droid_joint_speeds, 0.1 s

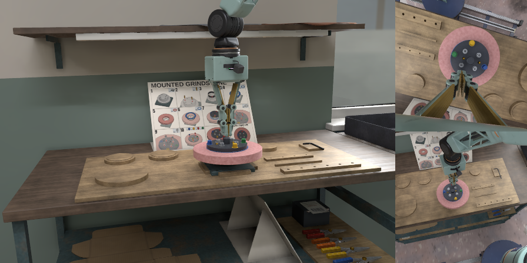R joints -32 30 108 0 41 -155, 636 375 127, 0 0 -100, -12 99 0, 0. Torso joints 24. Base. Camera -510 732 381, 95 -22 -21, -23 -97 -3

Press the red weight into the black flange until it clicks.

[-0.02, -0.03, -0.02, 0.00, 0.05, 0.02, 0.88, 0.001, 0.000, 0.000, 0.00]
